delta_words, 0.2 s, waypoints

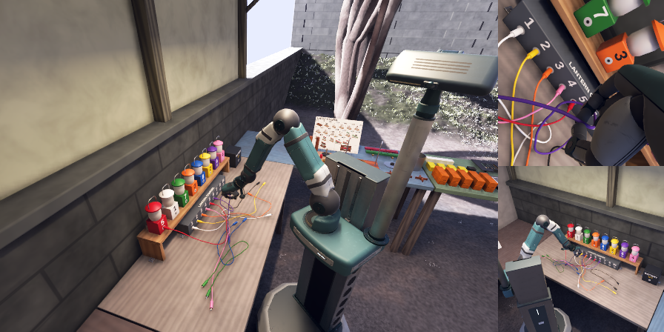R -89 819 1038, 8 96 27, -95 0 30, 0, tips 17 38 106, 19 52 107, 6 44 66. Base. Camera 1752, 1 51 86, 100 -2 0

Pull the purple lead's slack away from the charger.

R right 10 up 39 away 2 tipaway 1 ccw 1 tipright 1t501503499i501497499m500500500 B500500500
